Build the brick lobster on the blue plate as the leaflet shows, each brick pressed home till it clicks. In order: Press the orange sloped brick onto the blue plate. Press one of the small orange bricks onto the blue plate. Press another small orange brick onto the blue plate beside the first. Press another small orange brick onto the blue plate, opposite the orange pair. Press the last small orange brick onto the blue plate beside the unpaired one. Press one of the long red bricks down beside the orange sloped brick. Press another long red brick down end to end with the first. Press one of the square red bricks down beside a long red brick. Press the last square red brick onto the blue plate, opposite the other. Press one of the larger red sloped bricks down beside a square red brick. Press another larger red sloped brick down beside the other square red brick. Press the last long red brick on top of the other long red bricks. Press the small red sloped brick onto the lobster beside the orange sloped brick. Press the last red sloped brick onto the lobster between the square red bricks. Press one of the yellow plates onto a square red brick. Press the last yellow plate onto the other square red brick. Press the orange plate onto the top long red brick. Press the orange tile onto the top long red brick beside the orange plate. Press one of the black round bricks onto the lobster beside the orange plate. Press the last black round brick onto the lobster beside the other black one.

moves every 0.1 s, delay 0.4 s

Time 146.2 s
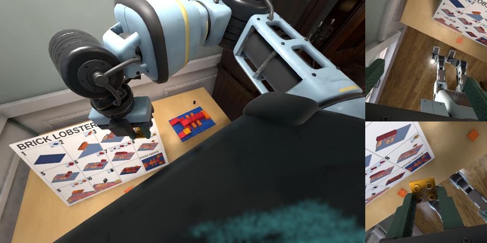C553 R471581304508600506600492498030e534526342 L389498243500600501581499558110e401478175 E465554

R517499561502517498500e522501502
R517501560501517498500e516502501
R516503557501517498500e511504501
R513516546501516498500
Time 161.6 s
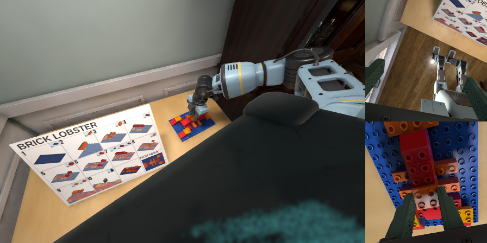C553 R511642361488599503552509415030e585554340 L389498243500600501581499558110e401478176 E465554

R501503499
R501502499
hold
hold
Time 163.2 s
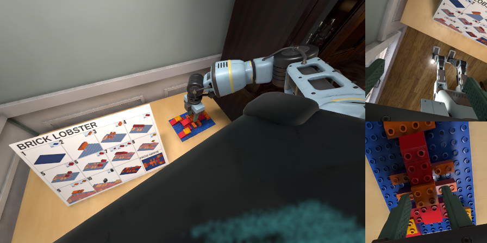C553 R511641360501600500552499415042e578554342 L389498243500600501581499558110e401478175 E465554

R510515446500498500500
R509516444499498499500
R509515446499498499500
R508515451500498500500e497512499
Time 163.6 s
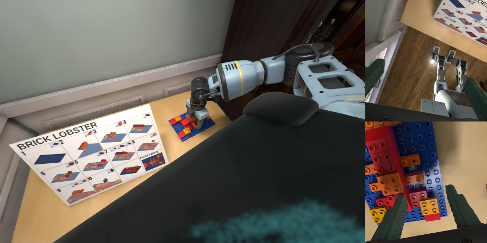C553 R514637345501600500554500416053e584552341 L389498243500600501581499558110e401478176 E465554

R506515465e496510500
R503514481
R502509493
hold
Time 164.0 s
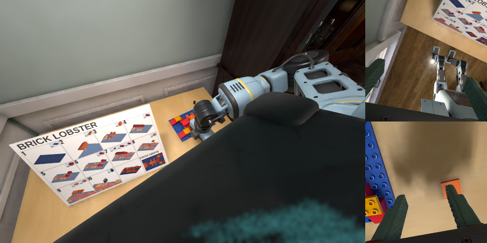C553 R518644321501600500557499418053e586556339 L389498243500600501581499558110e401478176 E465554

R500500500
hold
R500501500500499500492
R500506498
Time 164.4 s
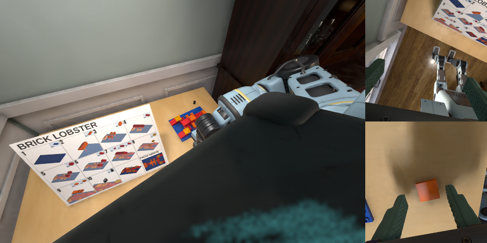C553 R520648314501600500557499418053e585560339 L389498243500600501581499558110e401478175 E465554

R500511496500499500500
R500513497
R500512499
R499507500
R499503501500500500460
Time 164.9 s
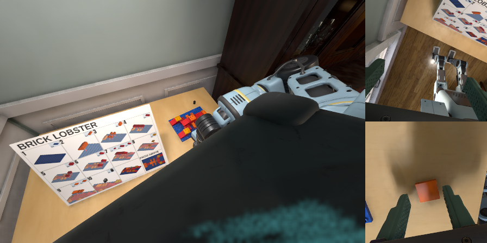C553 R520649313501600500558499419045e584561339 L389498243500600501581499558110e401478176 E465554

R500501500500500500460
R500500500500500500460
R500500500500500500469
R500498500
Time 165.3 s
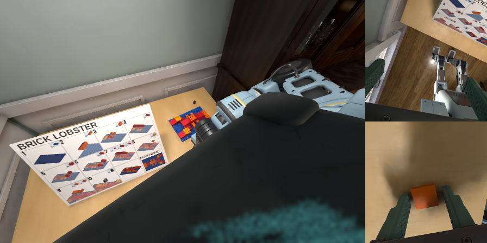C553 R520654313501600500559499419045e583563339 L389498243500600501581499558110e401478176 E465554

R500491502
R500482507500500501500
R500479524500501503500
R500479542501502505500
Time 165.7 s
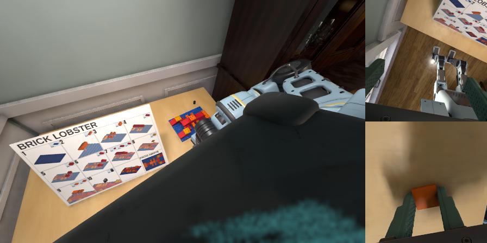C553 R520654313501600500559499419031e583563339 L389498243500600501581499558110e401478176 E465554

R499481554501503507500e521479494
R499483558502503508500
R498483559502503508500
R499484558502502507500
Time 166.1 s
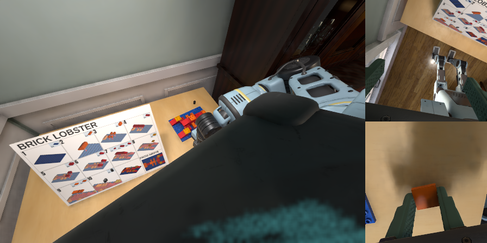C553 R520648318499600500558501419030e587559338 L389498243500600501581499558110e401478176 E465554

R499484557502502507500
R499487551502502506500
R499498537501502504500
R499509520
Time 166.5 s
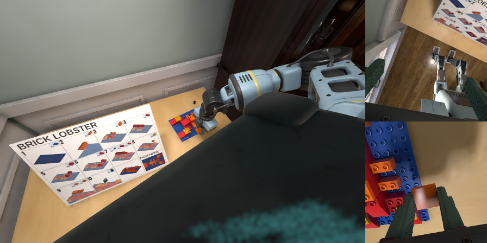C553 R519640342488599502554508416030e595552335 L389498243500600501581499558110e401478175 E465554

R500509507
hold
hold
hold
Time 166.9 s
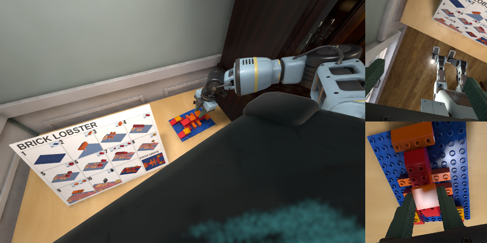C553 R518636363480598504551514415030e595551335 L389498243500600501581499558110e401478175 E465554

hold
hold
R500501500
hold
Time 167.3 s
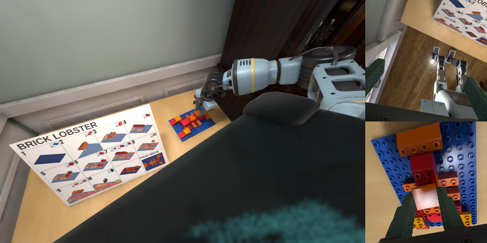C553 R518638365480598505550515415030e594551336 L389498243500600501581499558110e401478176 E465554

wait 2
R500504500
R500508499
R500509499
R500507500e497499502
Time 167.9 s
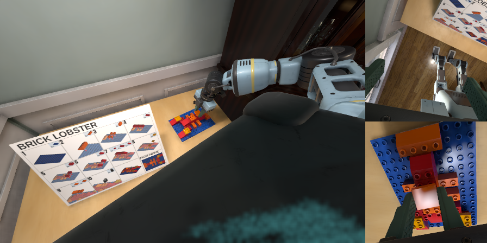C553 R518638365480598505550515415030e594552336 L389498243500600501581499558110e401478176 E465554

R498504499
R496500499
R496500500
R497500502500499500500
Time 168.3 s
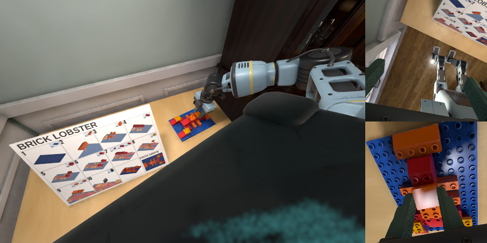C553 R518642365480598505550515415030e593552336 L389498243500600501581499558110e401478175 E465554

R498502502499499494500
R499505502498500489500
R499510501497500486500
R500514500496500486500
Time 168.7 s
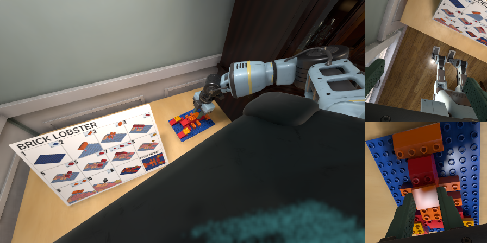C553 R517642365480598505550515415030e592552337 L389498243500600501581499558110e401478176 E465554

R500514500498500492500
R500512500499500498500
R501507500
R501503500
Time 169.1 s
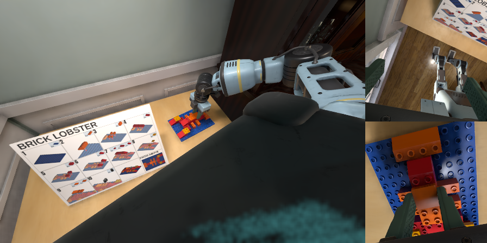C553 R517643366496600501553503415030e585553341 L389498243500600501581499558110e401478176 E465554

R501502500
hold
hold
hold
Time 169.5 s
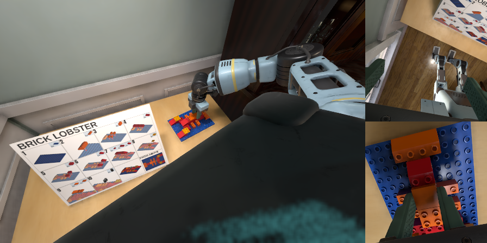C553 R517643365501600500552499415030e580553342 L389498243500600501581499558110e401478176 E465554

R500502500500500500512
hold
hold
hold
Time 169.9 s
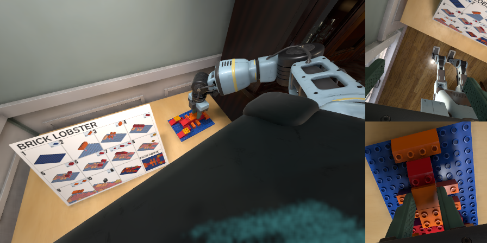C553 R517643365501600500552499415030e581553342 L389498243500600501581499558110e401478176 E465554

R501498500
R501490499
R504483499500501500494
R520483495500504500500
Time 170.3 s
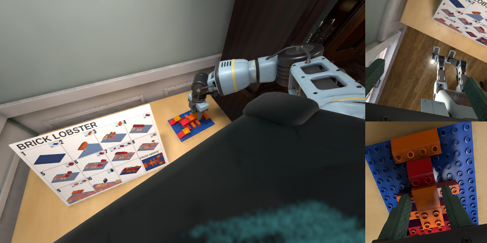C553 R517644365501600500552499415042e580553341 L389498243500600501581499558110e401478175 E465554

R537487490500507500500
R549497487500510500500
R554506486500511500500
R556511485500511500500
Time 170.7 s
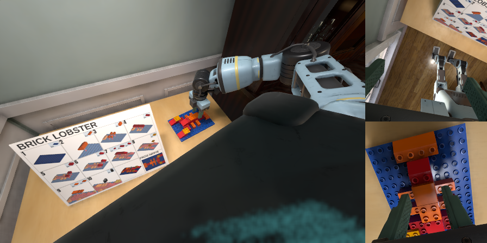C553 R518639365501600500551500414037e583551341 L389498243500600501581499558110e401478175 E465554

R555512485500511500500
R554512485500510500500
R550511487500509500500
R534512491499506500500
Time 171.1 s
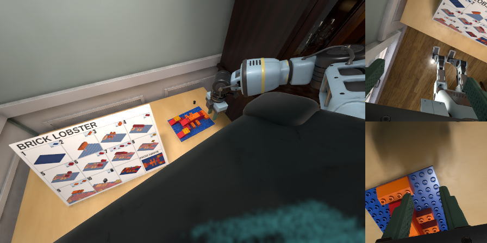C553 R540638359501600500538500408036e600549332 L389498243500600501581499558110e401478175 E465554

R519512495
R507508498
hold
R500500500
